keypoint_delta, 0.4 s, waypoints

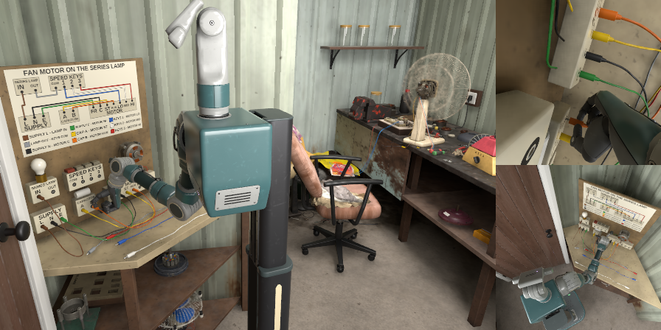R -608 661 1249, -79 49 -38, 32 85 42, 1, tips 17 35 105, 19 56 108, 7 45 65, -10 42 57, -21 41 52. Base. Camera 1520, 0 35 94, 100 0 0

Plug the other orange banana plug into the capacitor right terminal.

R490496507500503502497495498t504525483i506476481m500500498r500501499l500501499 B500500500
